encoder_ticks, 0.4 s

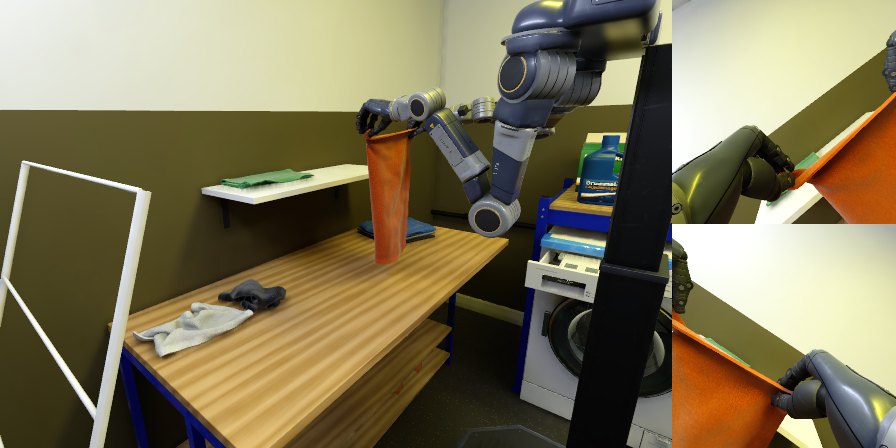R joints 59 69 -95 127 -3 -55 77, 524 -110 1310, 67 21 -71, 70 12 70, 0, tips 19 40 126, 23 52 126, 8 50 127, -12 47 122, -28 49 109. L joints -31 18 31 127 12 -63 -16, 526 126 1327, 70 -18 -70, -68 17 -72, 0, tips 14 -36 125, 21 -52 126, 4 -50 125, -13 -47 122, -28 -49 109. Torso joints 811. Base. Camera -107 998 1354, 64 -72 -28, -75 -66 -3
2718,2836,970,3487,2014,1420,2927,0,19,40,126,23,52,126,8,50,127,-12,47,122,-28,49,109,1696,2257,2395,3497,2189,1332,1863,0,14,-36,125,21,-52,126,4,-50,125,-13,-47,122,-28,-49,109,811,0,0,2048

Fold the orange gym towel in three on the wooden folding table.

2717,2860,963,3483,2003,1422,2914,0,19,73,110,20,34,118,5,38,121,-12,48,122,-28,49,109,1693,2229,2396,3488,2189,1357,1866,0,19,-68,111,19,-31,117,5,-41,121,-13,-47,122,-28,-49,109,810,0,0,2048
